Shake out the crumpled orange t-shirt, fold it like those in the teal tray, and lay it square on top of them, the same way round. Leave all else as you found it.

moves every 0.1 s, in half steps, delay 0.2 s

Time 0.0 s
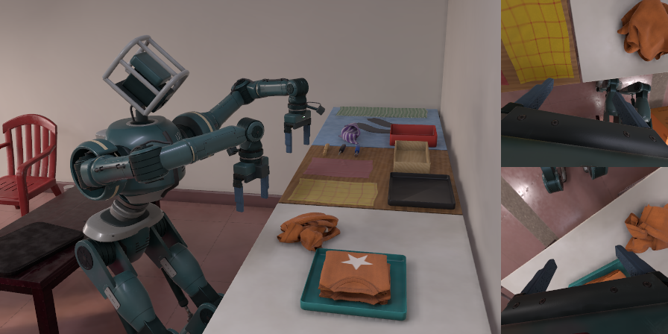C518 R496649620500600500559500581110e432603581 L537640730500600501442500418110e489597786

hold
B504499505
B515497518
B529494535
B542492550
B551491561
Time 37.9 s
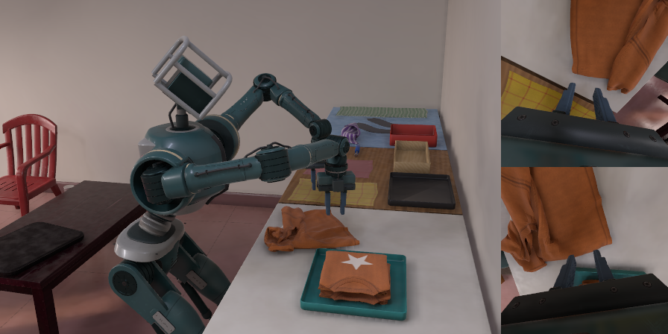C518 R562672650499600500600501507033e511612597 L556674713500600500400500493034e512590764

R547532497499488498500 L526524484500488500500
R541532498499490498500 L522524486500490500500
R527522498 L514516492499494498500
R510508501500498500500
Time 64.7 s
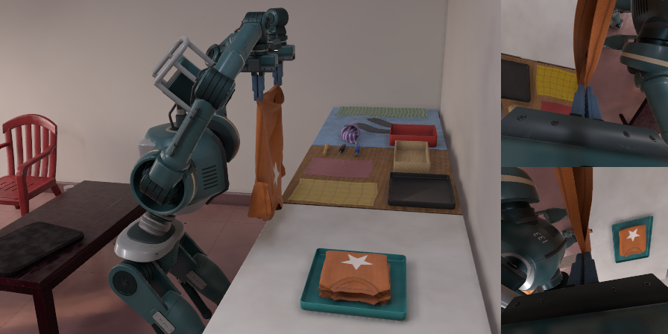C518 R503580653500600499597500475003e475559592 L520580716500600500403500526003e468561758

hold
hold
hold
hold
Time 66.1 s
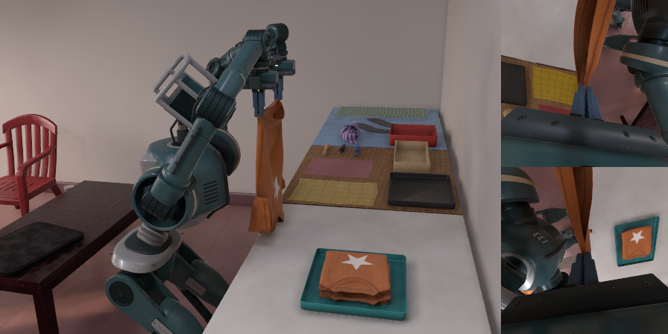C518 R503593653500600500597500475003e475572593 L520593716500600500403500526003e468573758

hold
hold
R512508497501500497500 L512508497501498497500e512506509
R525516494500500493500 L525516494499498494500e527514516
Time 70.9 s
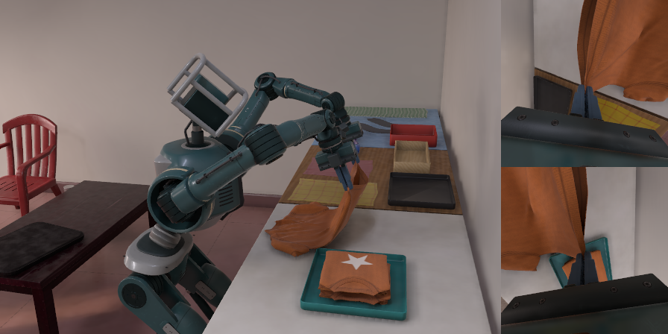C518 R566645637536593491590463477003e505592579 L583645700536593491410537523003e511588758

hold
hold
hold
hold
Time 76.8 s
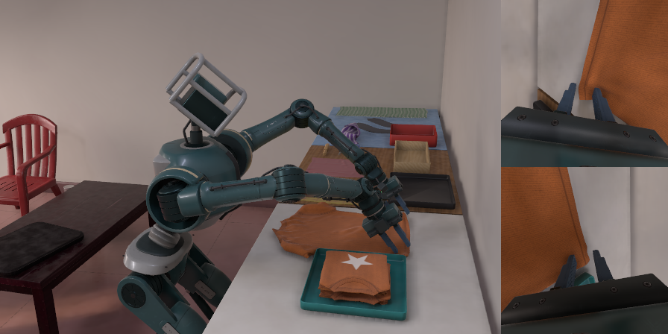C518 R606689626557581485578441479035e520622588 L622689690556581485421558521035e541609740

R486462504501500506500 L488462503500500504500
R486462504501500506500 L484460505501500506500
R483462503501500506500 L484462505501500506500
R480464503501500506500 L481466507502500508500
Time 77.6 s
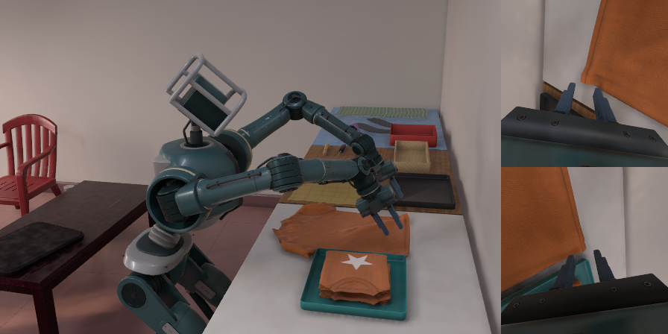C518 R596674627548587487584450478035e517612584 L613675693548587488416549522035e535603746

R429470499505500516500 L437470527505500516500
R423472498504500518500 L431472529504500518500
R422478499505500520500 L430476531505500520500
R419480498505500520500 L428480532505500520500
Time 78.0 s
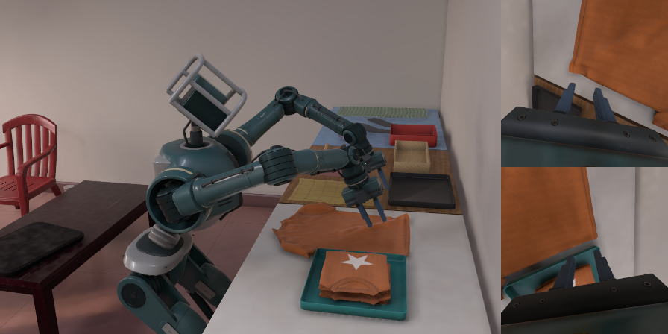C518 R583669627539592490588460476035e512606578 L601669698539592490411540523035e528600753

R422486499504500518500 L431486529506500517500
R425492500503500517500 L434492527505500516500
R429496499502500515500 L439498526505500516500
R436500499504500514500e482488478 L443500521504500514500
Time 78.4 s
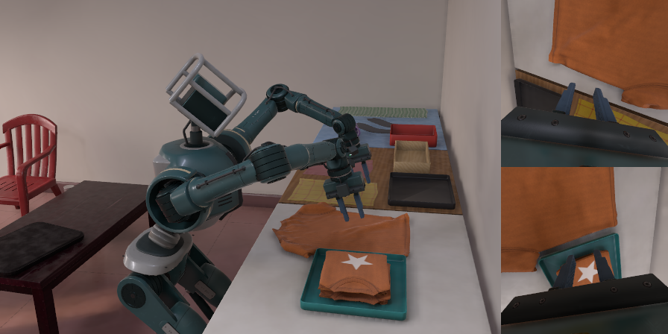C518 R566665627527596493593472475035e507602571 L586665704527596493407528524035e521599760

R439500500504500514500 L446500519504500514500
R439502500504500514500 L447500521504500514500
R439500500503500512500 L447500521503500512500
R439500500503500512500 L449502520505500511500
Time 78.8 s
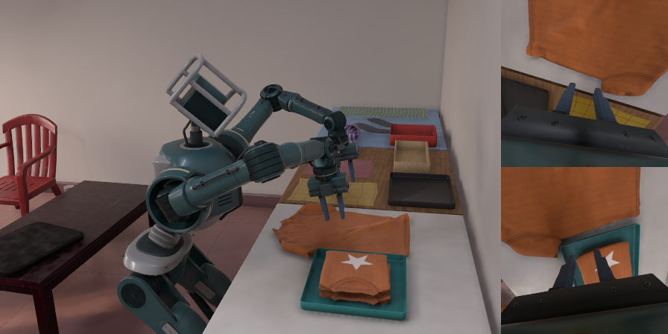C518 R553665627517598495595482475035e504600566 L574665708517598496405517525035e516600765

R439500500503500512500 L449502520505500511500
R441502499503500512500 L449500517503500512500
R442502501503500512500 L449500517503498512500
R443500500503500512500 L452500518505498511500
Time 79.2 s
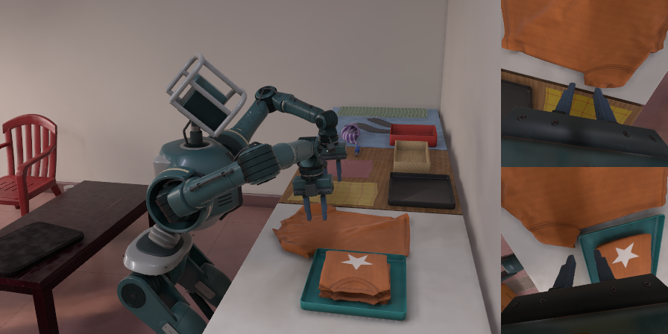C518 R538665627508600498596492475035e501600562 L562665712507600498404508525035e511603770

R443500500502500511500e484492486 L453500515505500511500
R448500499501500509500 L456500513502500511500
R467500499501500506500 L473500510501500506500
hold
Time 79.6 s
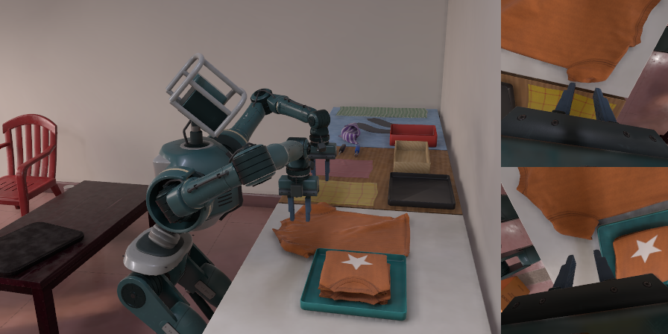C518 R526665627501600499597499475035e498599558 L552665715500600500403500525035e507606774

L500500500
hold
hold
hold
hold
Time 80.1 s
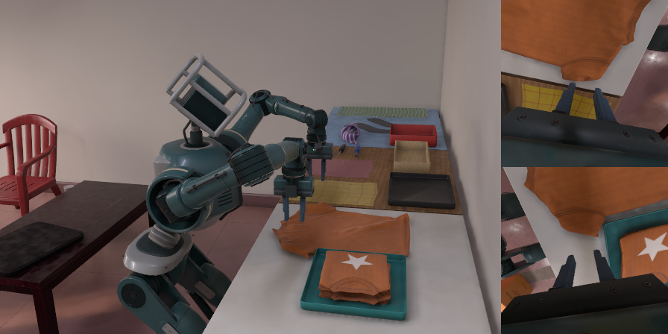C518 R526665626500600500597500475035e497599558 L552665716500600500403500525035e506606775

hold
R503500501
hold
R500500500
hold
R498500501500492500500 L498500501500492500500
R500502504500478500500 L498502504500478500500
R501504506500466500500 L498504504499466498500
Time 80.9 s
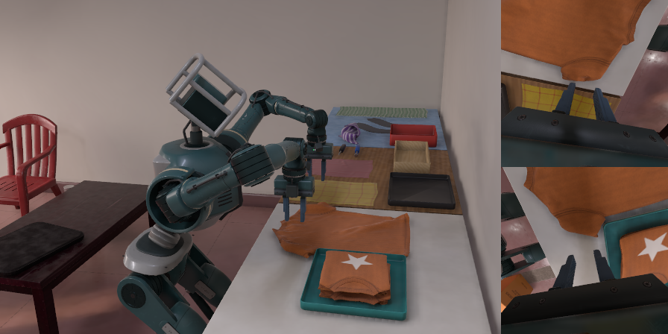C518 R526665627500600500597500475035e497599558 L552665716500600500403500525035e506606775

R501506506500462500500 L498504504498462501500
R499506506500464500500 L498506504498464501500
R499506506500466500500 L499506503500466500500
R500508507500466500500 L498508504500466500500
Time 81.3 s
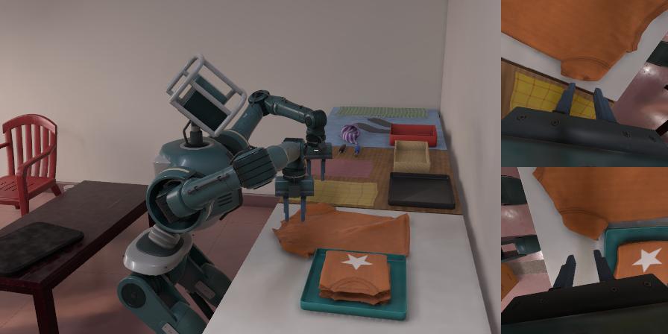C518 R526666628500600500600500503035e499602558 L551666716500600500400500497035e505607776

R500510507500466500500e508506505 L498510504500466500500
R500512507500466500500 L498512504500466500500
R500512504500466500500 L498512504500466500500
R500512504500468500500 L498512504500468500500e500510504
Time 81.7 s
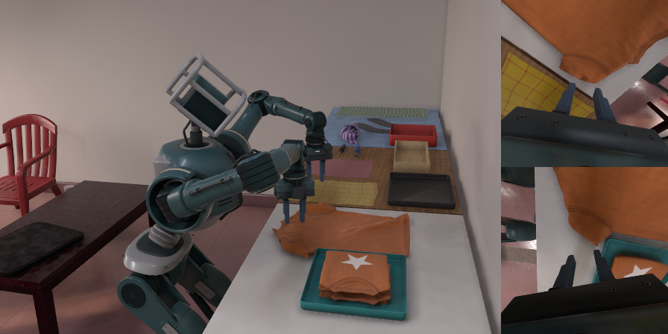C518 R526668629500600500596500528035e501604559 L551668717500600500404500472035e505607776

R499512506500470500500 L498512504500468500500
R499514506500470500500 L498514504500470500500
R500516504500468500500 L498514504500470500500
R500516504500470500500 L498514504500470500500
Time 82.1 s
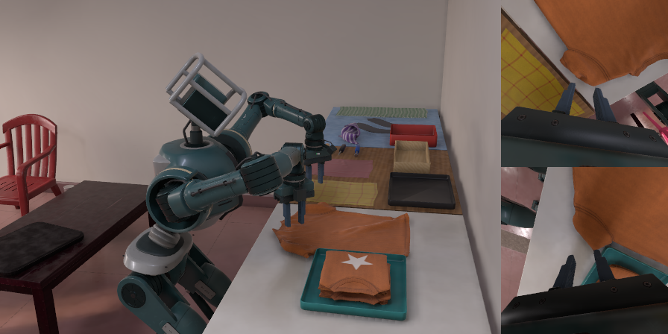C518 R526670630500600500588500547035e503607559 L550671718500600500412500452035e504608777

R499516506500470500500 L498516504500470500500
R499518506500472500500 L498518504500472500500
R500518504500472500500 L498518504500472500500
R500518504500472500500 L498518504500472500500
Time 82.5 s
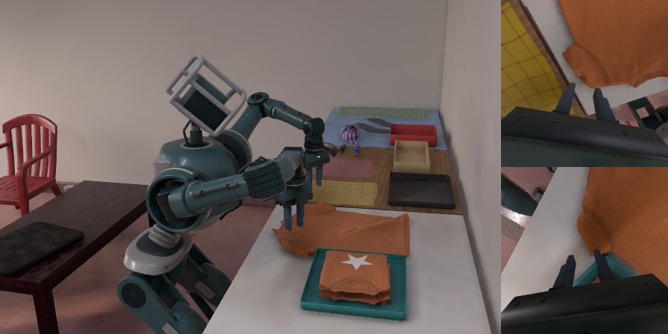C518 R526674631500600500575500566035e505610560 L550674719500600500425500434035e504609777

R499516506500472500500 L499516503500472500500
R498518504500472500500e506508506 L498518504500472500500
R498518504500474500500e505506504 L498518504500474500500
R499520503500474500500 L498518504498474501500
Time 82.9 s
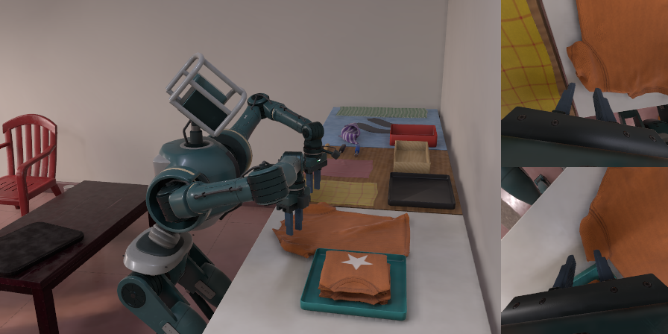C518 R526678632500600500559500580035e507613560 L549678719500600500441500420035e504610778

R500522504500472500500 L498522504498472501500
R499526506500472500500 L498526504500470500500
R498528504500472500500 L498528504500472500500
R499528503500476500500 L497528502500476500500
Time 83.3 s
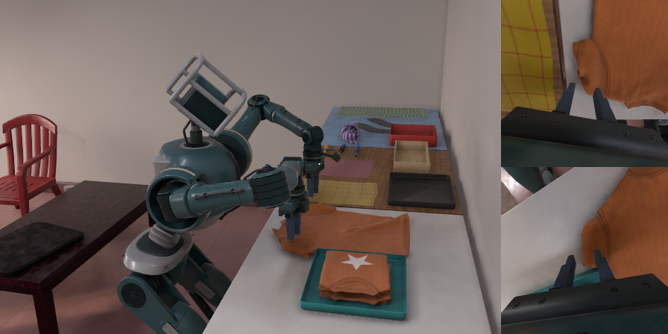C518 R525683633500600500540500592035e508616561 L549683720500600500461500408035e504612778

R499528503500482500500 L497528502500482500500
R498526501500488500500 L498526501500488500500
R500522500 L500522500
R500518500 L501518502
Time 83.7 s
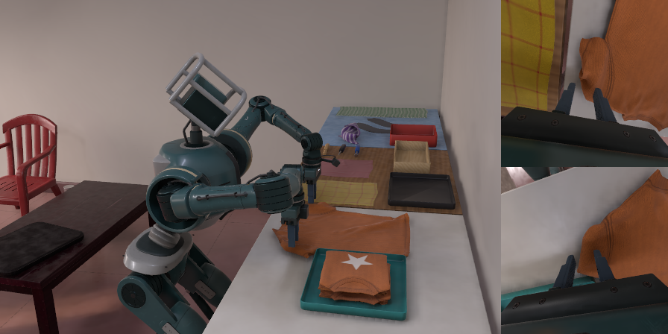C518 R525689634500600500526500597035e510619562 L548689721500600500475500403035e505613778

R500516500 L501516502
R500512500 L500512500
hold
hold
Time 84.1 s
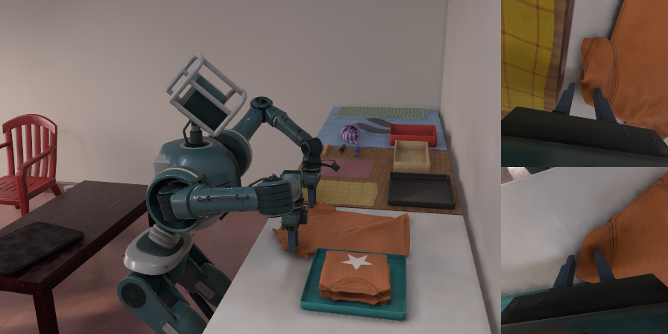C518 R525692634500600500525500597035e510621562 L548692721500600500475500403035e506614778

hold
R500502500 L500502500
hold
R500504500 L500504500
R500506500 L500506500
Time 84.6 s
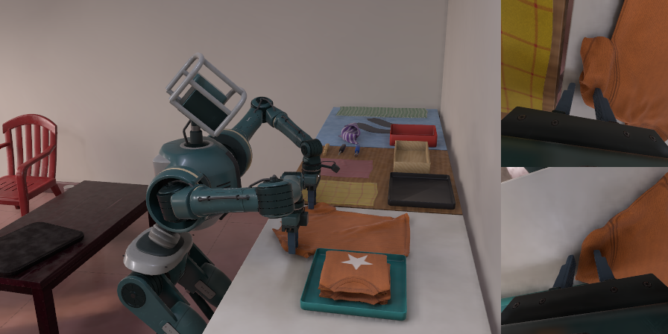C518 R525693634500600500526500597035e510622562 L548693721500600500475500403035e506614778

R500506500 L500506500
R500504500 L500504500
R500504500 L500504500
R500506500 L500504500
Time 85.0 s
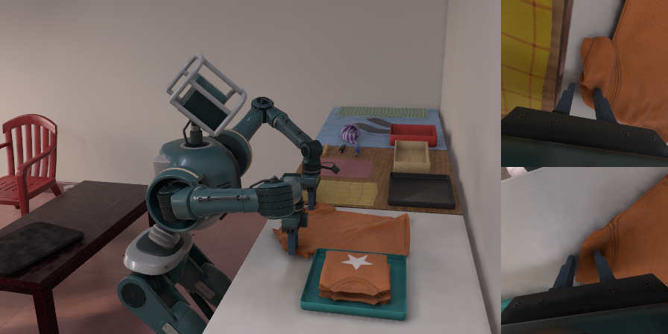C518 R525694634500600500526500597035e510622562 L548694721500600500475500403035e506614778

R500506500 L500506500
R500504500 L500506500
R500504500 L500506500
hold
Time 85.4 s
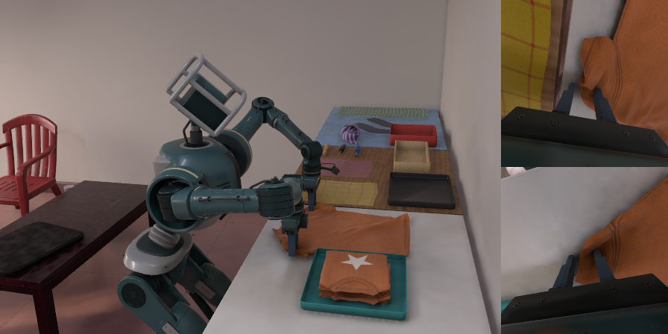C518 R525695634500600501526499597035e511623562 L548695721500600500475500403035e507614778

L500504500
R500504500
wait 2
R500506500498500501496 L500506500501500502496
R501504502 L499506498
R501504502498500501495 L499504498500500500494
R501504502 L498504497
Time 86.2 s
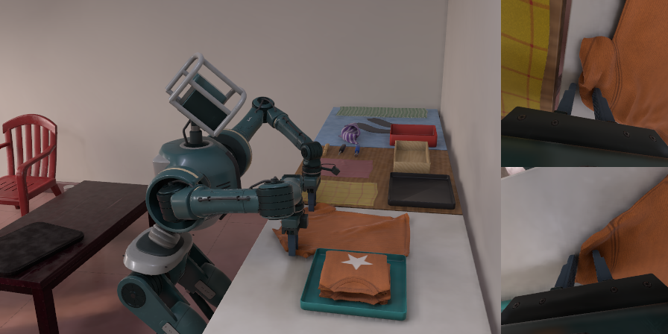C518 R525695634500600500526500597027e511623562 L548695720500600500475500403027e507613777

R501504502500500500493 L498504497500500500494
R500504504 L500504496
R500504504498500501495 L499506498501500502495
R500506504 L498506497
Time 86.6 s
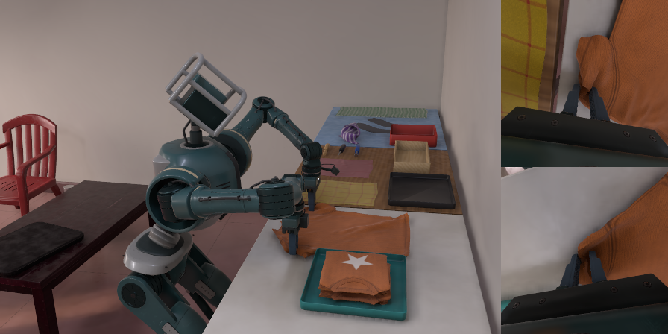C518 R525695635501600501526499597019e511623563 L548695720501600500475500403020e508613777

R499506503498500501495 L498504497501500502495
R500504504 L498504497
R501504502501500502497 L499506498500500500497
R500506504 L498506497
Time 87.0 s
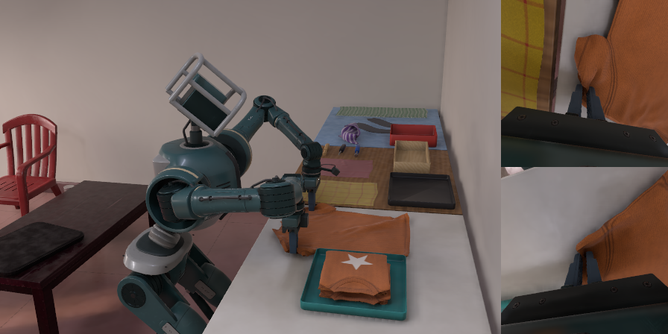C518 R526695636501600500526500597005e512623564 L548695719500600500474500403007e508612776

R500504504 L498504497
R500504504 L498504497
R502504503500500500495 L498506497501500502495
R501504502
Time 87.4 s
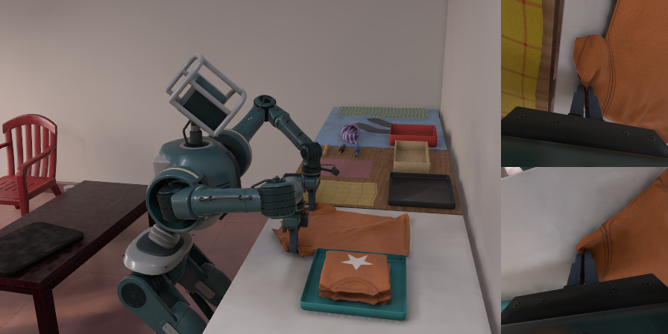C518 R526695637500600500526499597002e512623564 L548695718501600500475500403003e509612776

hold
L497504499
R500506500
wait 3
L499488498
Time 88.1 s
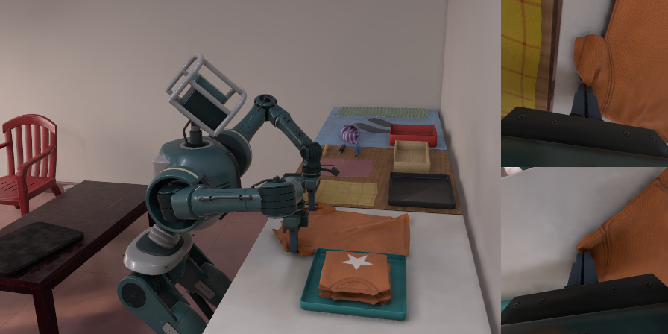C518 R526695637501600501526499597002e512623564 L548695718500600500475500403003e509611775

L498474497
R500504500 L498468492
L495466489
L496466486
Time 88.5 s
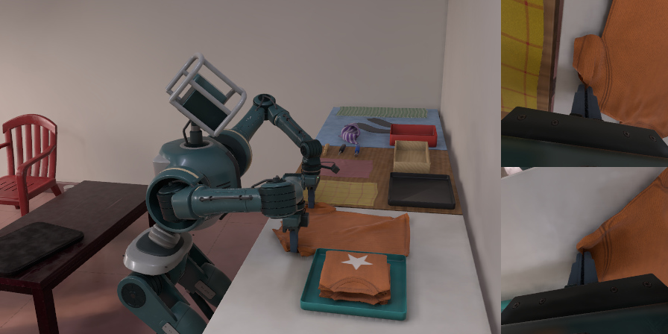C518 R526695637500600501526499597002e512623564 L547691717500600500475500403003e508610776

L496468482
L495470477
L494472475
L493476474
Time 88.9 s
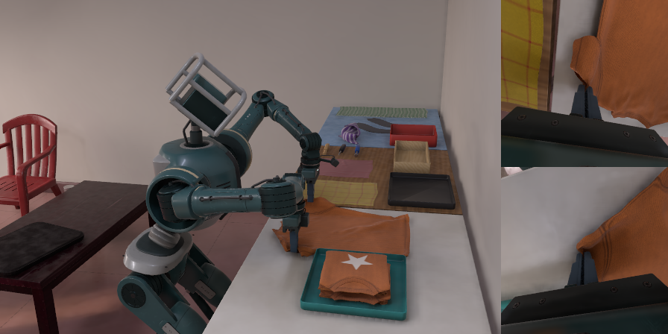C518 R526695637500600501526499597002e512623564 L546683713500600500475500403003e508605773

L492478472
L490480469
L491484466
L491488466
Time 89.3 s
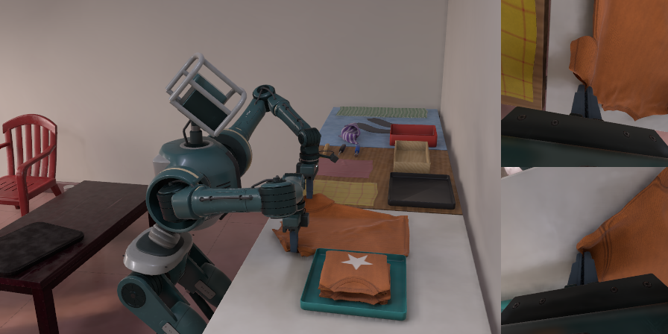C518 R526695637500600500526499597002e512623564 L545678707500600500475501403003e510600769

L491492466
L491496466498500501500
L491500463
L491502466
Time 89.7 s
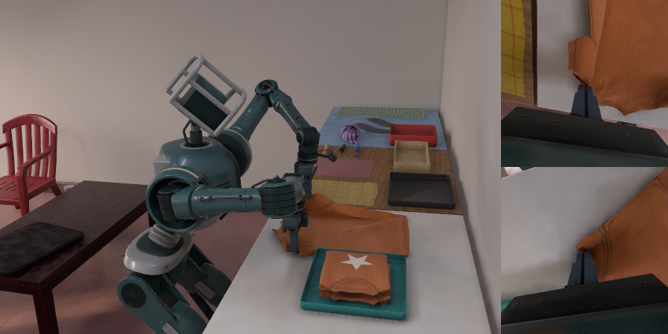C518 R526695637500600500526499597002e512623564 L543676700500600500475500403003e513594763

L491506466
L492510468
L493514469
L492518472e527506479
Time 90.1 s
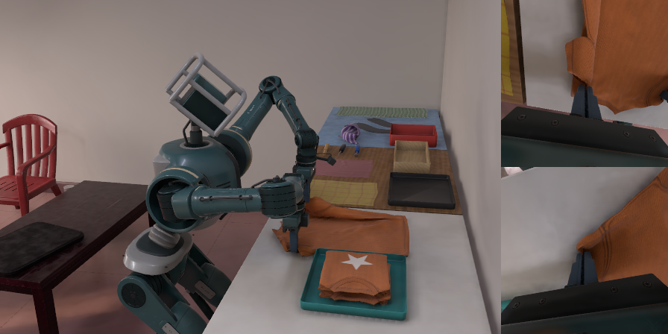C518 R526695637500600500526499597002e512623564 L541678692500600500475500403003e517590756

L494522475e532520487
L496524479e532526492
L496526482e530526491
L495530484e527518486
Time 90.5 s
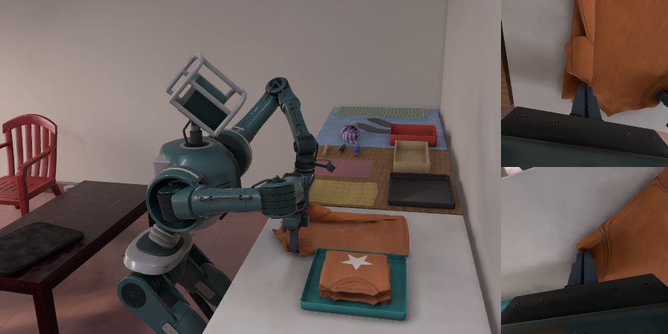C518 R526695637500600500526499597002e512623564 L539682686500600500475500403003e524593752

L497530488
L499532491
L499532494
L499520498
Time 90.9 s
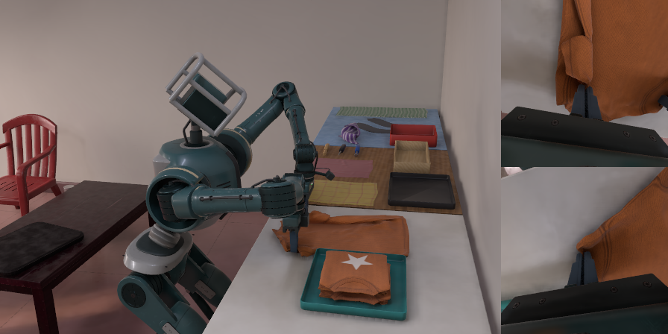C518 R526695637500600501526499597002e512623564 L539688684500600500475500403003e529596748

hold
L500502500
hold
L500500500501500502513
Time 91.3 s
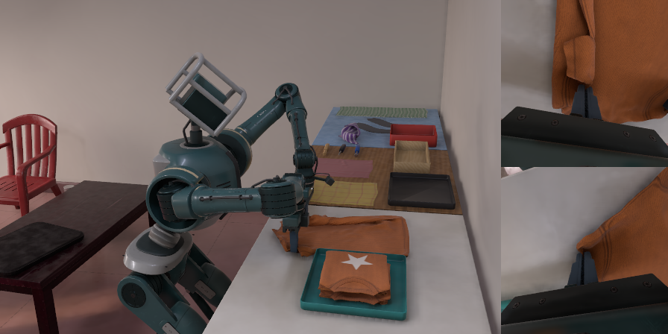C518 R526695637500600501526499597002e512623564 L538691684500600500475500403003e530596747

L500500500e502508503
L499500498500500500518e504512507
L501500497500500500500
L501500497
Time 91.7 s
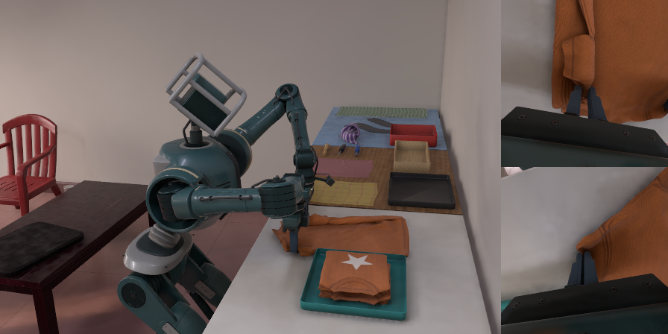C518 R526695637500600501526499597002e512623564 L538691684500600500475500403022e531598748

L501500497
L499498498
L501490497
L502482499
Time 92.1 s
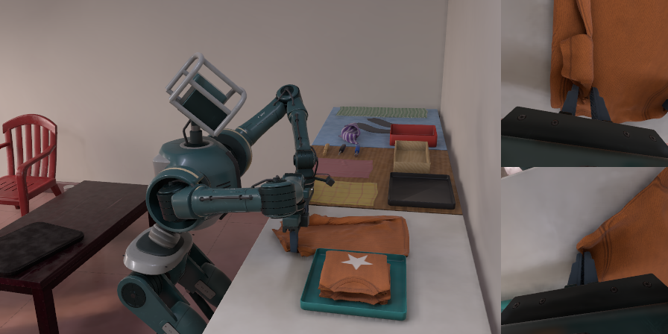C518 R526695637500600501526499597002e512623564 L538691683500600500475500403022e531598747

L503472498
L503462498499500498500
L503456498
L503456498499500498500
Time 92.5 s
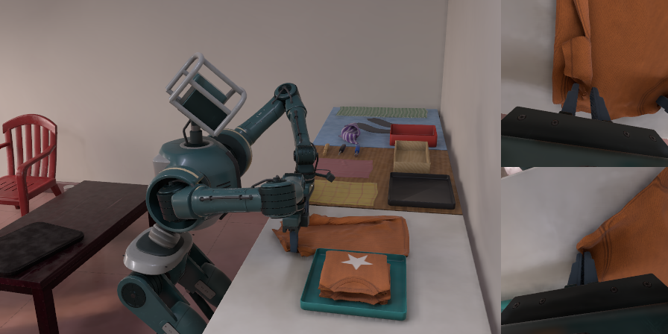C518 R526695637500600501526499597002e512623564 L539685683500600500475500403022e529596749

L508460498500500496500
L511466498500500496512
L518472498500498496500
L530478503499498494500
